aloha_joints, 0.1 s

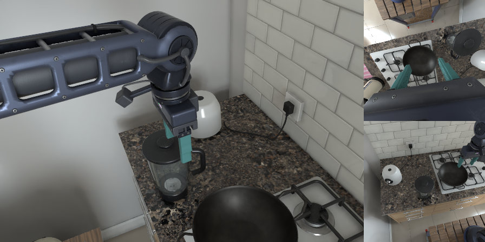R joints -10 -12 5 110 1 82 13, 552 36 1338, 0 0 -100, -2 100 0, 70. Camera 419 -408 1773, 24 74 -63, 92 -38 -8
[-0.167, -0.216, 0.086, 1.928, 0.019, 1.429, 0.232, 0.64]

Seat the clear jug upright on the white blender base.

[-0.208, -0.115, 0.107, 1.875, 0.029, 1.400, 0.101, 0.55]
